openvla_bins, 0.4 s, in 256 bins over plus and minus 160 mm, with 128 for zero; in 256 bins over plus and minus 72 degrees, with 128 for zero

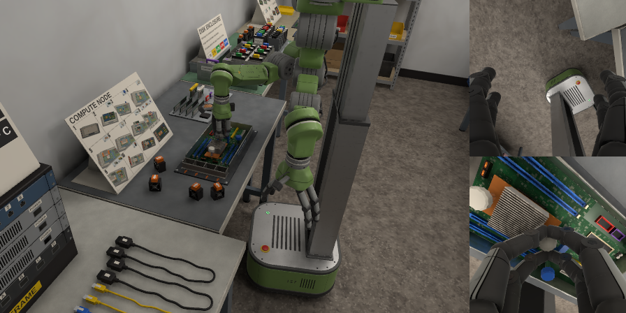R -57 -89 1492, -4 81 58, -31 -56 77, 0, tips 19 -5 146, 18 4 145, -18 5 146, -18 -5 145. L 148 136 1002, -4 81 58, -73 -42 53, 126, tips 18 74 147, 18 -74 147, -18 -74 147, -18 74 147. Base. Camera 863, 4 -81 -58

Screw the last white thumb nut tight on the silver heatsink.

128 128 128 124 201 179 0 128 130 126 128 126 124 128 126 124 128 130 125 128 128 128 128 128 128 255 128 128 128 128 128 128 128 128 128 128 128 128 128 128 128
